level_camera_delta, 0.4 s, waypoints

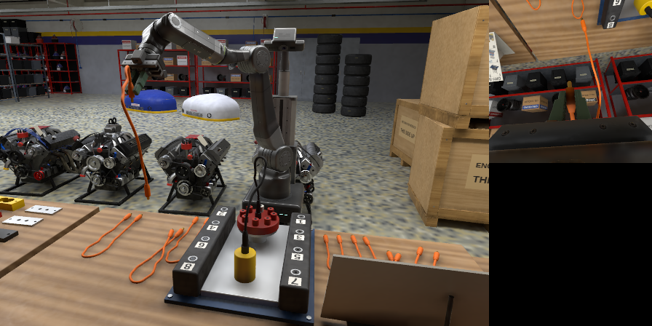R -317 71 945, -18 70 -69, 97 0 -26, 15. Base. Camera 577, 0 29 96, 100 -1 0

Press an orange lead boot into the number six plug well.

R484518501499497500485 B500500500
